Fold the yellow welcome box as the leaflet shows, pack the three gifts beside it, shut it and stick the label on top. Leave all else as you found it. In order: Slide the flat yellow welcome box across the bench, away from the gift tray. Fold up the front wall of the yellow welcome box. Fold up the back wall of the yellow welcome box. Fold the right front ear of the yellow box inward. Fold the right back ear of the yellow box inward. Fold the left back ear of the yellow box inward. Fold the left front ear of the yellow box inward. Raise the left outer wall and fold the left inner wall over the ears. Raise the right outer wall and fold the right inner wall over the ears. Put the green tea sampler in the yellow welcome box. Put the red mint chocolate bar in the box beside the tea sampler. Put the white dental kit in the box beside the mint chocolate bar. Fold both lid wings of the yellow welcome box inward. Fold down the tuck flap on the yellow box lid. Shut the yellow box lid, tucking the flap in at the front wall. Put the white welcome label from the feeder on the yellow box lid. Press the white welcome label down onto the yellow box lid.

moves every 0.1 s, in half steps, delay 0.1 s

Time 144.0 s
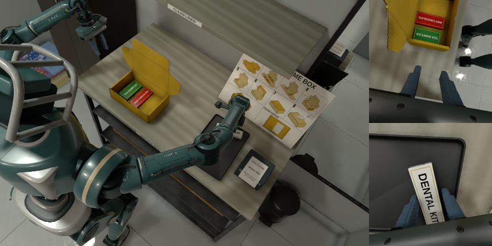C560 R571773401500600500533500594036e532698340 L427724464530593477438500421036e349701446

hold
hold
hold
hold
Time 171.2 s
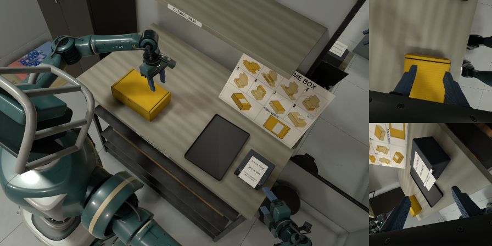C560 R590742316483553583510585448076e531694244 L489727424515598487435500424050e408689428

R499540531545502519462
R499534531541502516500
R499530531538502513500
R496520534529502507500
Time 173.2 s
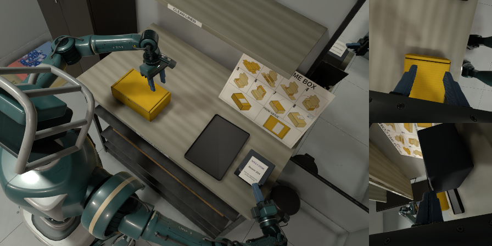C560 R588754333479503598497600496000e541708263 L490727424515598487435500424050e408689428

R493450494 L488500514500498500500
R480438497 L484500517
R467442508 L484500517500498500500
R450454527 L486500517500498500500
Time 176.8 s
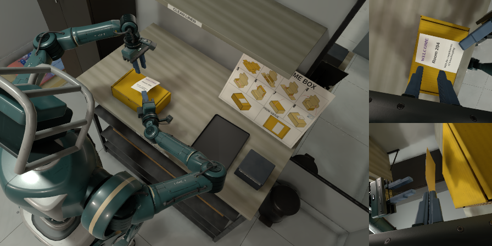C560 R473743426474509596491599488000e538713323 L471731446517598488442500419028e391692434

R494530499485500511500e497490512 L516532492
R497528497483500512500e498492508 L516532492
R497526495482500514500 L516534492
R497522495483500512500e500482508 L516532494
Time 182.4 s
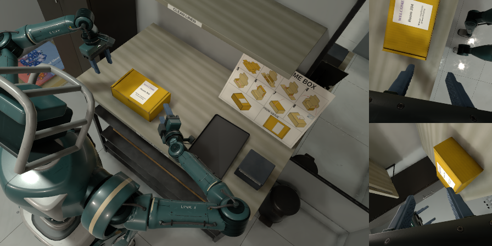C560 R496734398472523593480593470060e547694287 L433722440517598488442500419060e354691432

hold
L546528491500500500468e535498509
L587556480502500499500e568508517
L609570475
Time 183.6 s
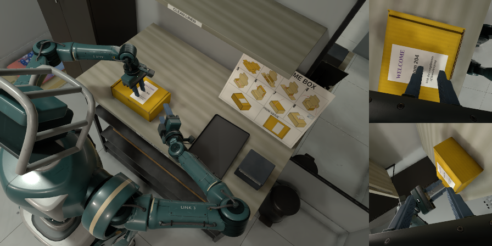C560 R496734398472524593480593470060e547694287 L470752432518598489441502419028e385702434

L500520500
L500514502
hold
R502500500
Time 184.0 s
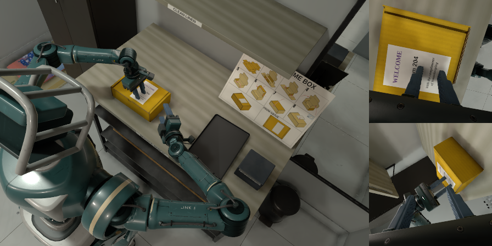C560 R495734398472523593480593470060e547694287 L470756432519598490441503420028e385704434

hold
hold
hold
L497482503500500502532
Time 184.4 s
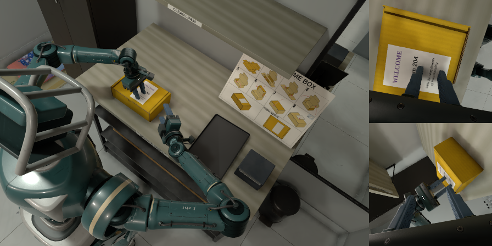C560 R496734398472523593480593470060e547694287 L470756432519598489441503420028e385704434

L490456506497500503500
L470436513
L443438521498500501500
L416442531
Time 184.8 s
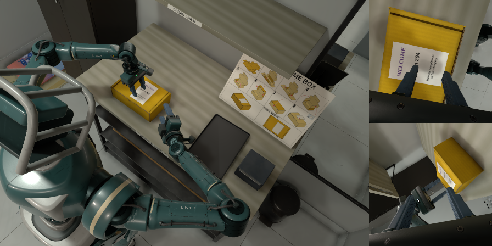C560 R496734398472523593480593470060e547694287 L466747434517598488441501420055e380699435

L400446539
L391450543
L391450543
L391450541500498502500
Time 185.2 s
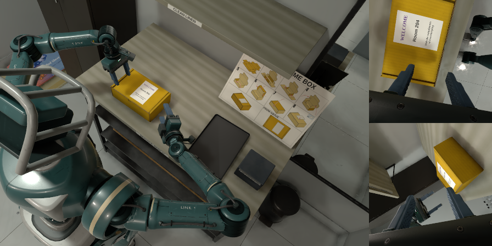C560 R496734398472523593480593470060e547694287 L445736442517598488441500420060e360696434

L393450542
L391448543
L398452539
L434470525
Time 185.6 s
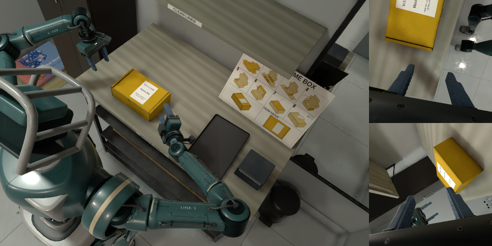C560 R496734398472523593480593470060e547694287 L422725450517598488441500419060e345693429

hold
hold
hold
hold
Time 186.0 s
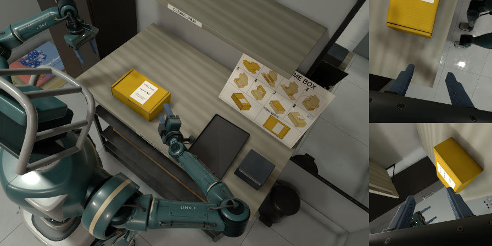C560 R496734398472524593480593470060e547694287 L417722452517598487441500419060e343693428

hold
hold
hold
hold
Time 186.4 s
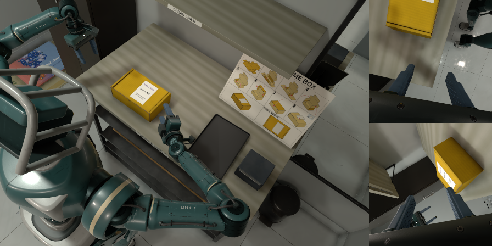C560 R496734398472524593480593470060e547694287 L417722452517598487441500419060e344693428

hold
hold
hold
hold
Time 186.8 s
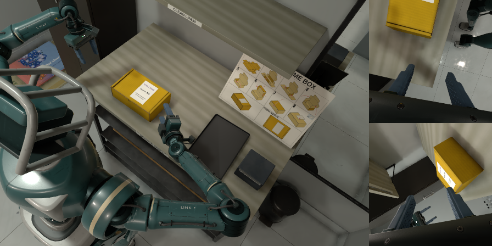C560 R496734398472524593480593470060e547694287 L417722452517598487441500419060e344693428

hold
hold
hold
hold
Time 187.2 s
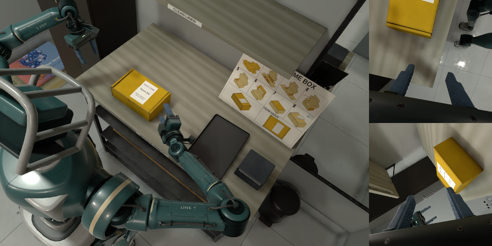C560 R496734398472524593480593470060e547694287 L417723452517598487441500419060e344693428

hold
hold
hold
hold
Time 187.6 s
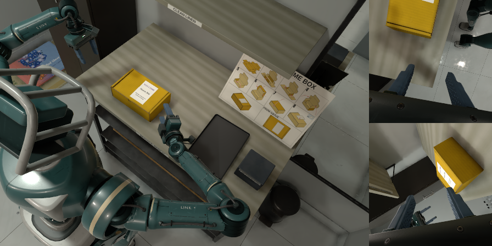C560 R496734398472524593480593470060e547694287 L417723452517598487441500419060e344693428

done
